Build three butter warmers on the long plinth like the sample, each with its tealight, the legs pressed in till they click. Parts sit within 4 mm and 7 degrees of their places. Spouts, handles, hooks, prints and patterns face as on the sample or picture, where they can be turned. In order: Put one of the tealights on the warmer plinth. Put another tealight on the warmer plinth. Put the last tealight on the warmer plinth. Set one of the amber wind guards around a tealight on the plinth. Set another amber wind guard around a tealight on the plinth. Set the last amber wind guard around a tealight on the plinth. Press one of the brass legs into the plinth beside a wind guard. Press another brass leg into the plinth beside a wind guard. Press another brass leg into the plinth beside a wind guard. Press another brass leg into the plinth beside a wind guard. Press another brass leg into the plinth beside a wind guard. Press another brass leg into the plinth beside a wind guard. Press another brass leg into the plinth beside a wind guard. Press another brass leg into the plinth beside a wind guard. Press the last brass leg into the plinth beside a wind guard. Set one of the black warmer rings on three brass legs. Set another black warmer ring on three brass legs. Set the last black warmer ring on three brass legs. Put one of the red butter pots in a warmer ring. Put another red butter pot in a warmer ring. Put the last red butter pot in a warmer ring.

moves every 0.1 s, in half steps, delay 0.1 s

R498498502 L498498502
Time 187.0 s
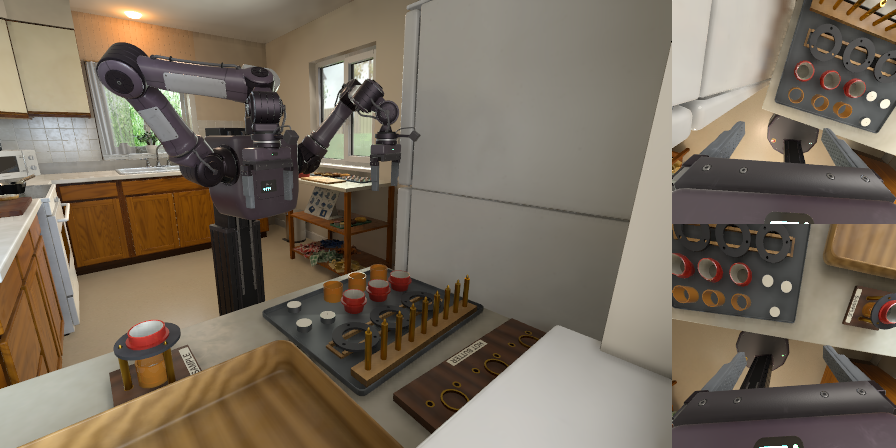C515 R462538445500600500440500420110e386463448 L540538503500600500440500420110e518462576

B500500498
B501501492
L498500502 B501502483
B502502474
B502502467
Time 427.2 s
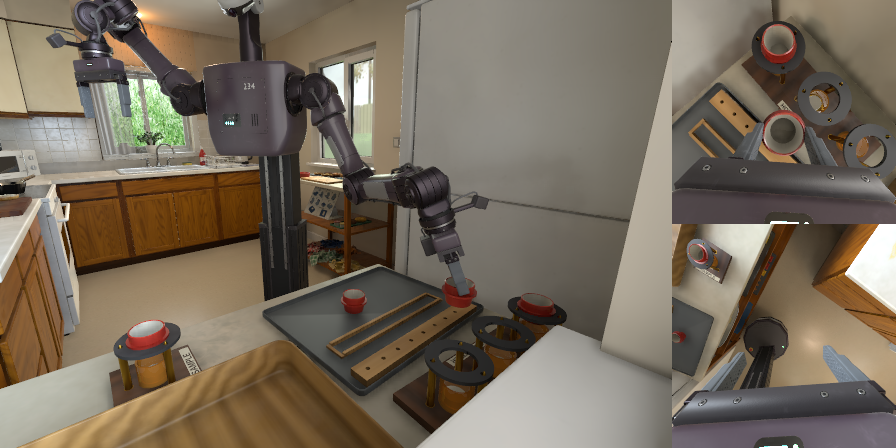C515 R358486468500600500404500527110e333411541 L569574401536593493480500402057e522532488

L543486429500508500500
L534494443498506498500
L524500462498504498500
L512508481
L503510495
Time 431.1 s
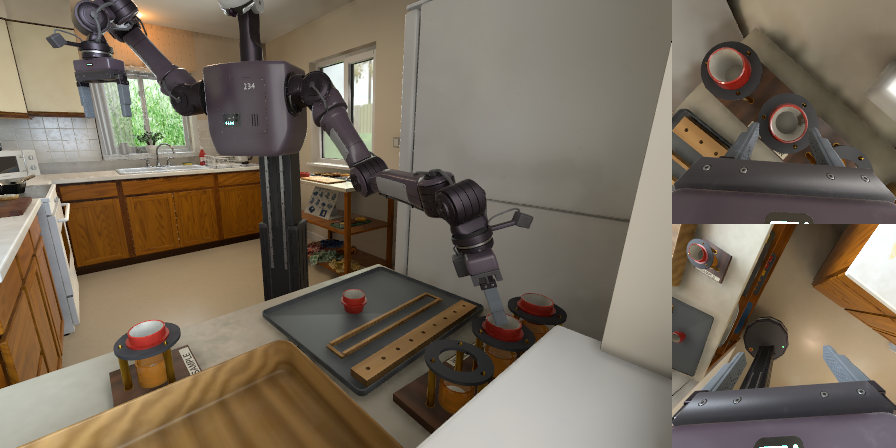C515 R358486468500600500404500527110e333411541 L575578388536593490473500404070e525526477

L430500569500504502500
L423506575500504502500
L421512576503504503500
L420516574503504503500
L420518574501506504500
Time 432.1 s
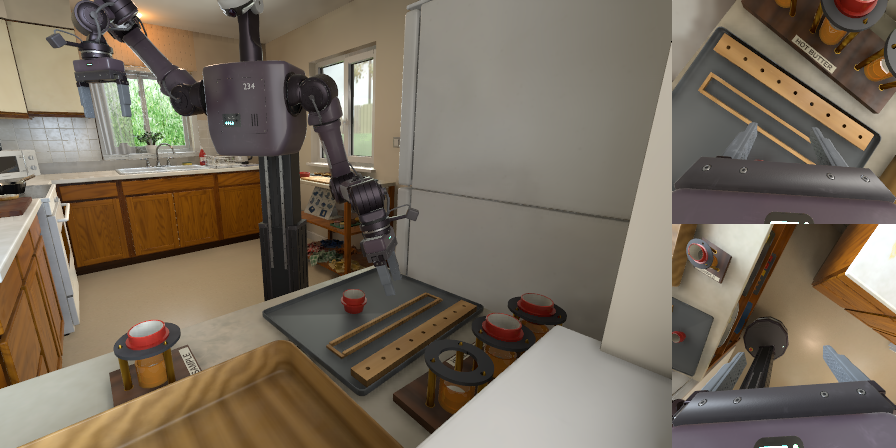C515 R357486469500600500404500527110e333411541 L533585427530595489465500406075e509540521

L428522570
L431524565500502502500
L445524554500502502500
L460524540503502503500
L478524521
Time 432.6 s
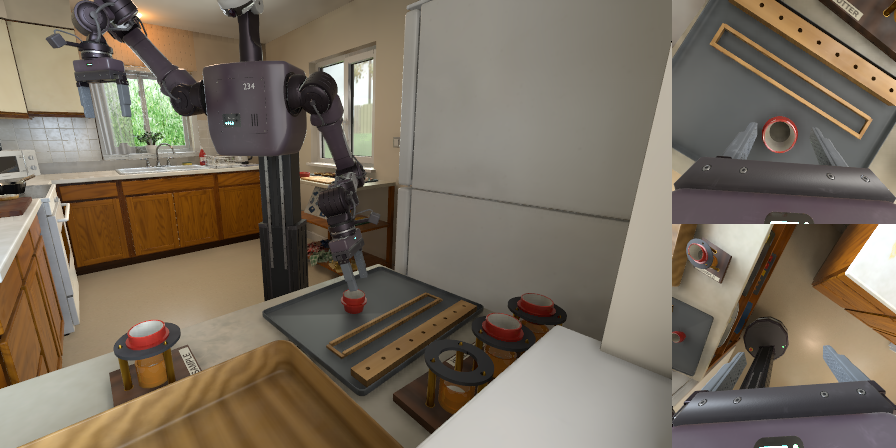C515 R357486469500600500404500527110e333411541 L514592445527596489462500407075e515533540

L492520508
hold
L500502502
hold
hold
hold
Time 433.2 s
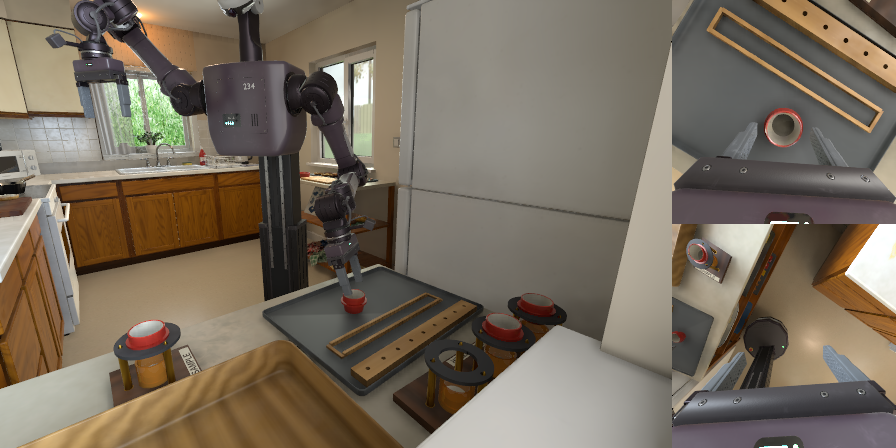C515 R357486469500600500404500527110e333411541 L513595446527596489462500408075e516532540

L502500500
L504500499
hold
hold
hold
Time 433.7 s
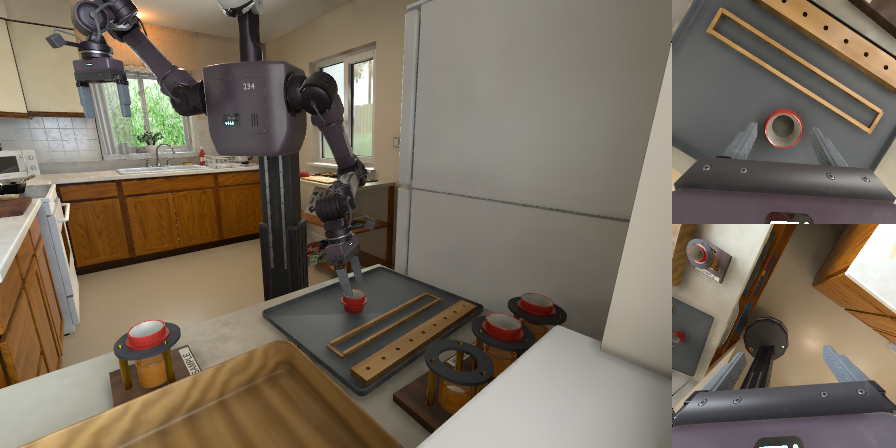C515 R357486469500600500404500527110e333411541 L514595446527596489462500408075e516532540

L500506502
L500514502
L500522502
L500526500498500500479
L500522500
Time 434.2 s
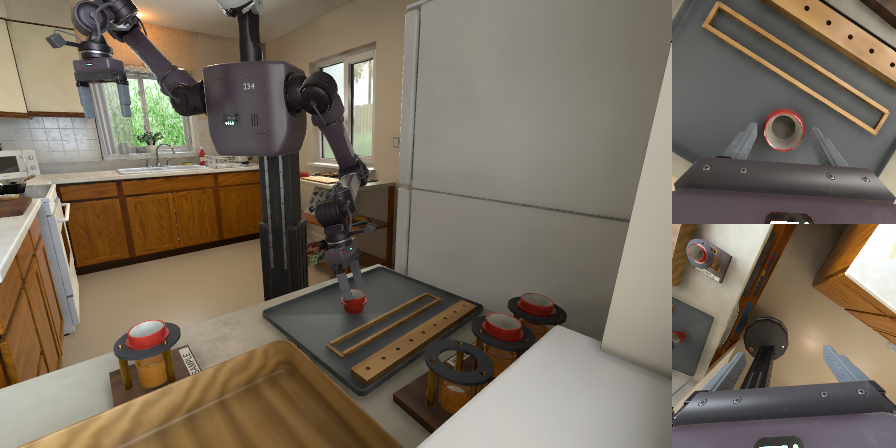C515 R357486469500600500404500527110e333411541 L513599446527596489462500408075e518532539

L500514502
hold
L500500502
hold
L500498502500500500495
hold
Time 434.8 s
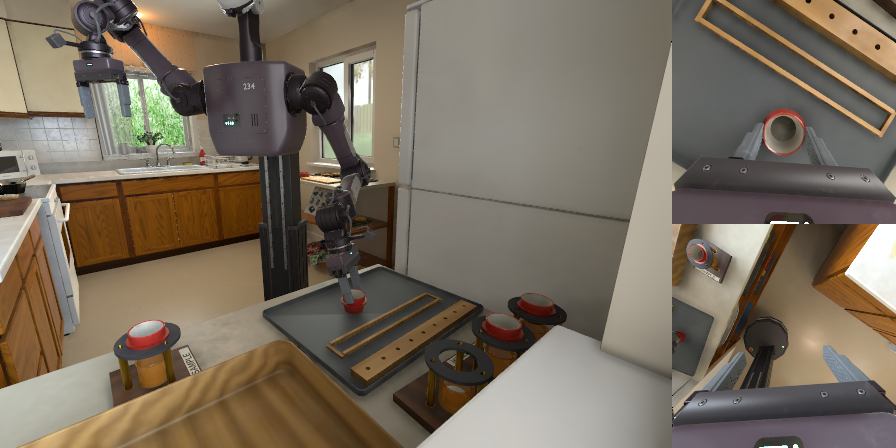C515 R357486469500600500404500527110e333411541 L514601446527596489462500408057e519532539

hold
L500488502
L502476500
L505466493
L509458484
L515456468
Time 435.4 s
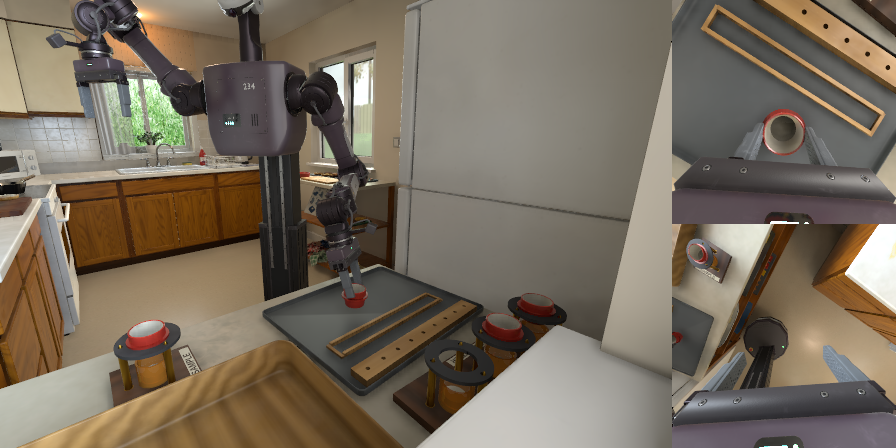C515 R357486469500600500404500527110e333411541 L514596444527596489462500408056e516533539

L522460454
L531462439
L537462428
L541464419
L544468414500502498500
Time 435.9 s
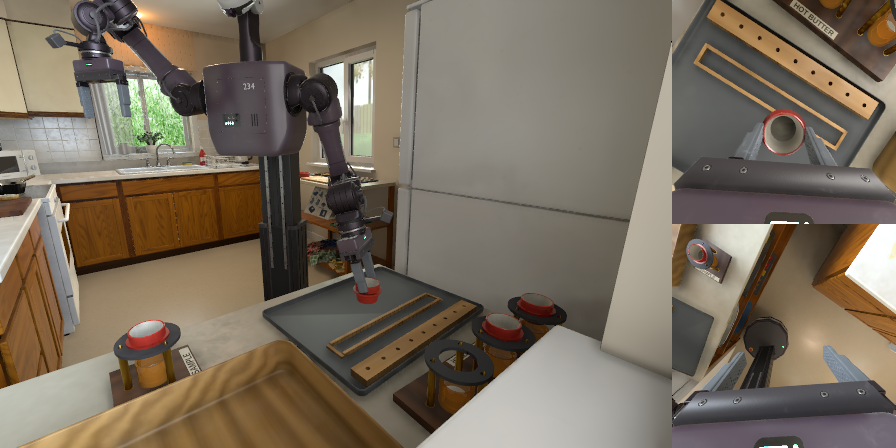C515 R357486469500600500404500527110e333411541 L523584425527596489462500408056e507541521

L543472412
L543474412
L543474412498500500500
L543474412
L541476413
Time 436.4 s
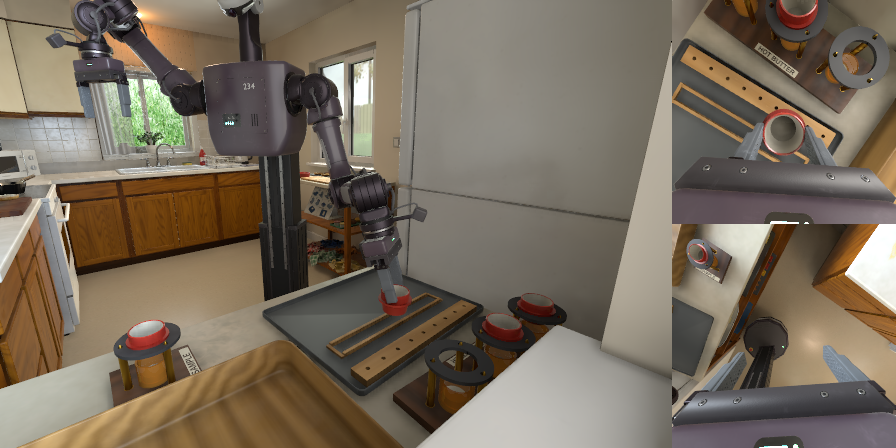C515 R357486469500600500404500527110e333411541 L535578400527596489461500408056e510539495

L541476413
L543478412498502500500
L541480413
L538482417
L536486424
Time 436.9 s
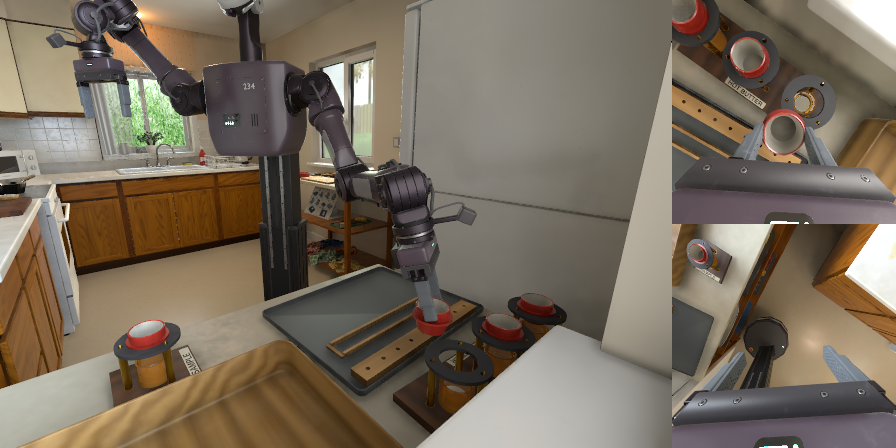C515 R358486468500600500404500527110e333411542 L547573375526596489461500408056e515526470

L527494440
L519500459
L510508479
L503512495
hold
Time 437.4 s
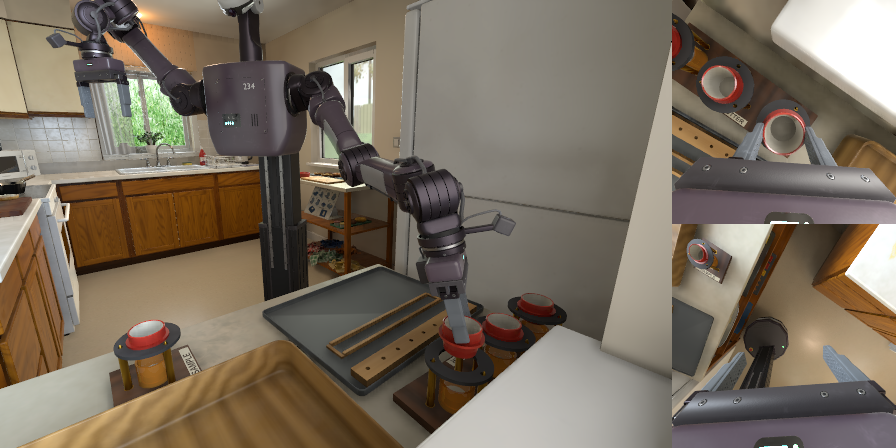C515 R358486468500600500404500527110e333411542 L552574364526596488460500408056e517516459

hold
hold
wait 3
L495496505
hold
hold
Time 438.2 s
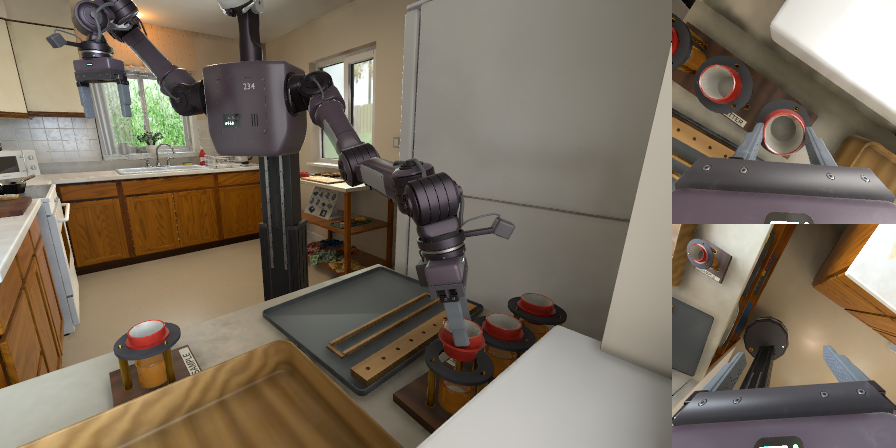C515 R358486468500600500404500527110e333411542 L552574364526596488460499408056e517516459

hold
L497506503
L497514503
L498518502
L499520504
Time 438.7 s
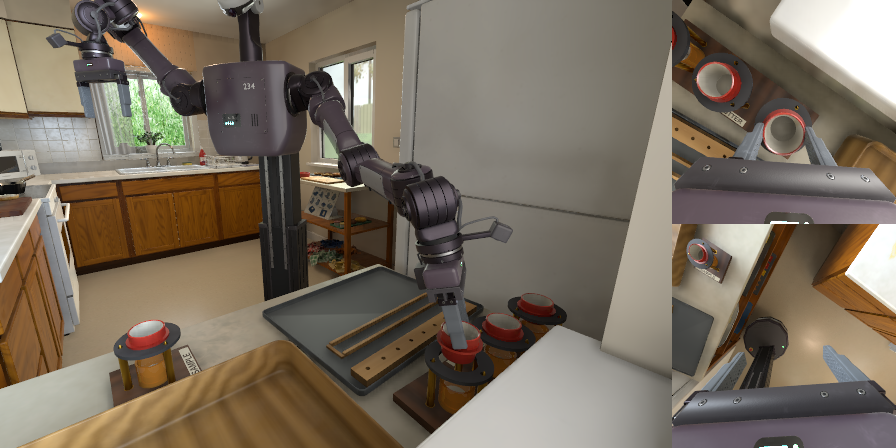C515 R358486469500600500404500527110e333411542 L551576364526596488460500408056e516516459

L499522504
L499522504
L498516502
L497514503
hold
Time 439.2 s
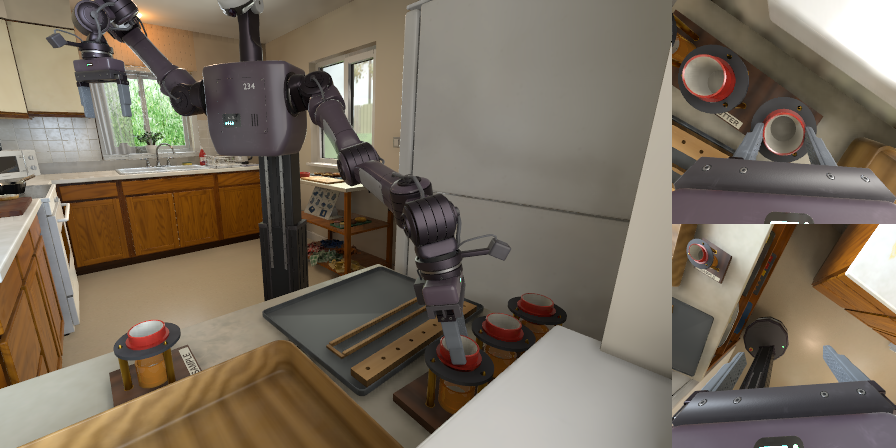C515 R358486469500600500404500527110e333411542 L552583364526596488460500408056e516515458

hold
L499498504
hold
L499498504500500500513
hold
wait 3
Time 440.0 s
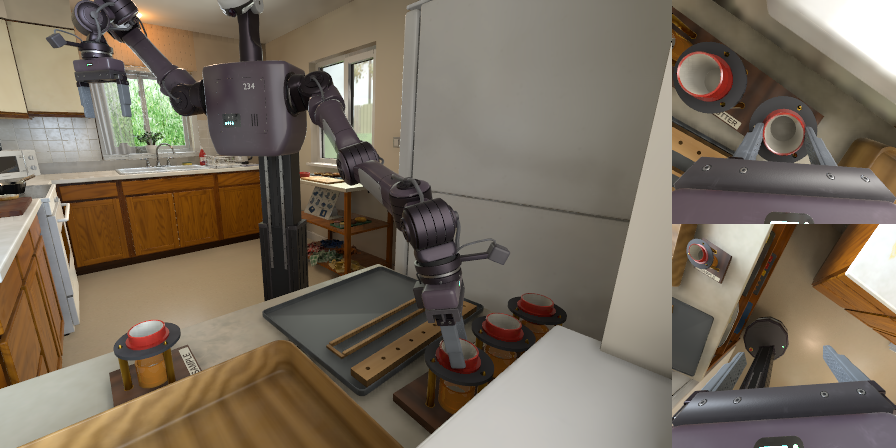C515 R358486469500600500404500527110e333411542 L551584364526596488460500408069e516515458

hold
L499494504
L498484502
L498472502
L497460505
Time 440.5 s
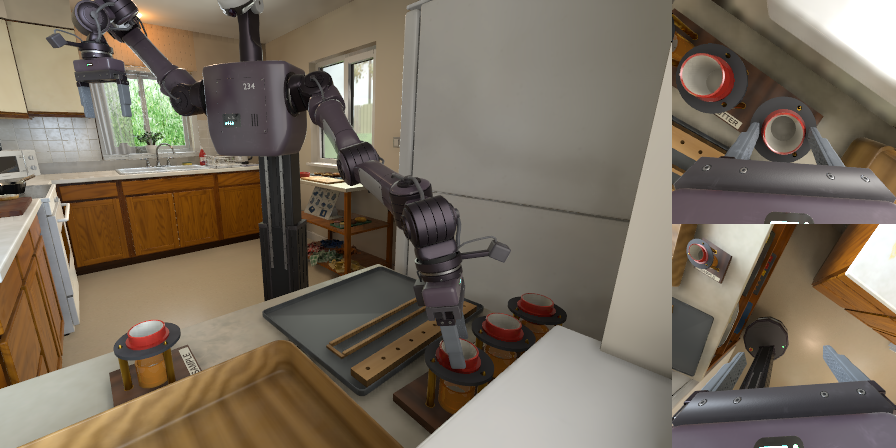C515 R358486469500600500404500527110e333411542 L551582364526596488460500408069e516515458

L495454507
L492456510
L489462517
L481468525
L477470532
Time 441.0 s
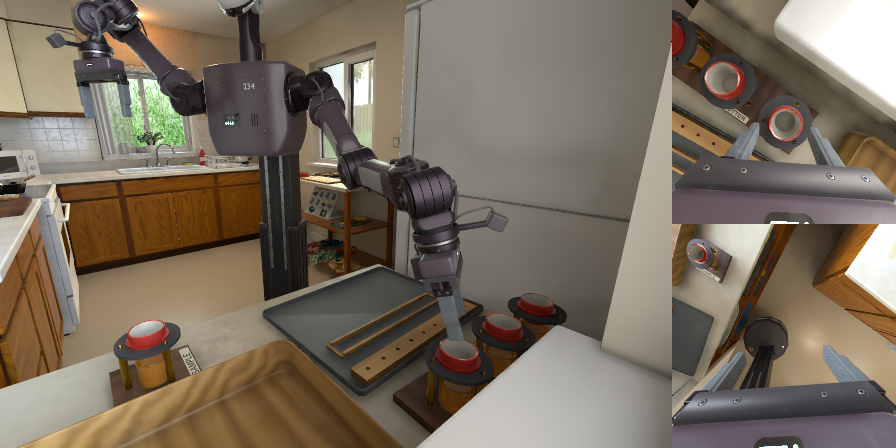C515 R358486469500600500404500527110e333411542 L549571367526596488460499408069e516520463

L470470540
L467468543
L475474534
L485484522
L492494512
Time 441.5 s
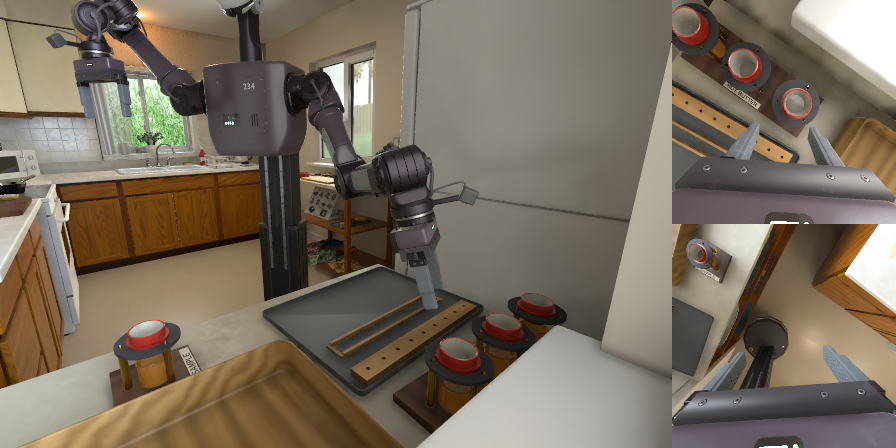C515 R357486469500600500404500527110e333411541 L542564376526596488460499408069e513528471

hold
hold
hold
hold
hold
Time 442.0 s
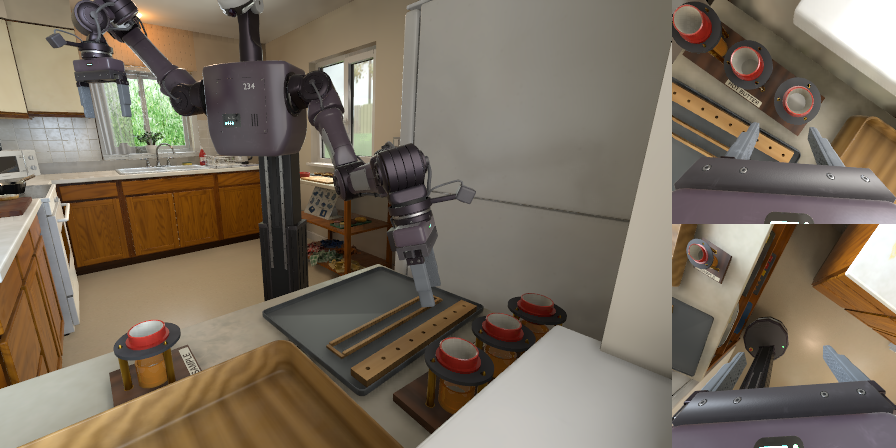C515 R358486469500600500404500527110e333411541 L542564376526596488460500408069e513528471

hold
hold
hold
hold
hold
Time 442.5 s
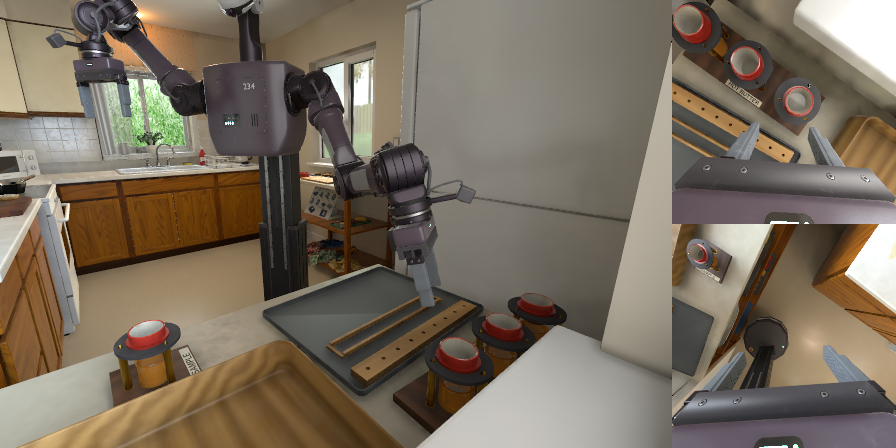C515 R358486469500600500404500527110e333411541 L542564376526596488460500408069e513528471

done
